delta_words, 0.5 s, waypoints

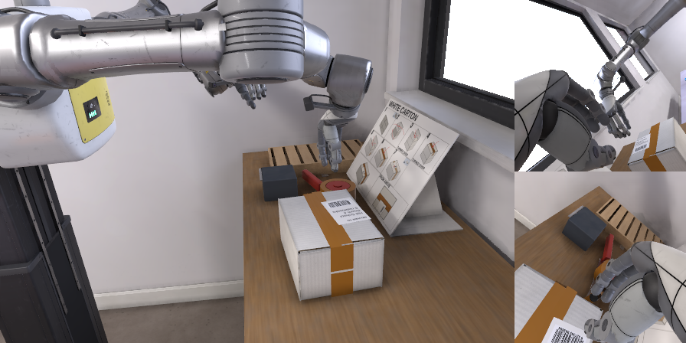R 147 343 846, 1 100 -9, -10 9 99, 32, tips 15 27 134, 25 75 135, 6 74 135, -11 74 131. L -32 242 1156, 29 68 -68, -29 74 61, 26, tips 15 -29 134, 25 -72 135, 6 -72 135, -11 -72 131. Base. Camera 1365, -3 38 92, 100 9 0

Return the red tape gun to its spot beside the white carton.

R right 0 open 72t491434481i500567477m500564481r500566479 L right 0t500500500i500501500m500500500r500500500 B500500500
